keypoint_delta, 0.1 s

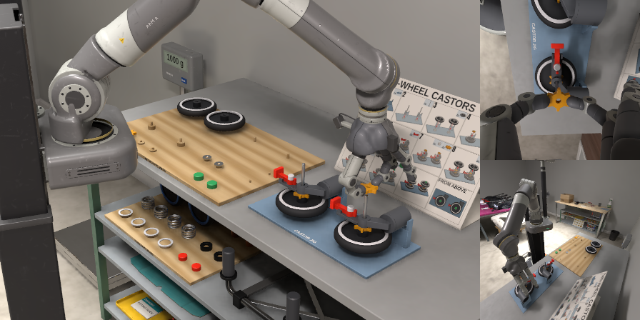R 289 747 1364, 5 100 4, 77 -7 63, 27, tips 0 -29 158, 30 117 164, 0 21 160, -30 110 167. Base. Camera 907, 0 44 90, 100 0 0

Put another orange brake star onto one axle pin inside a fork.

R498507501512499509489501491t500502499i500500500m500497498r500500500
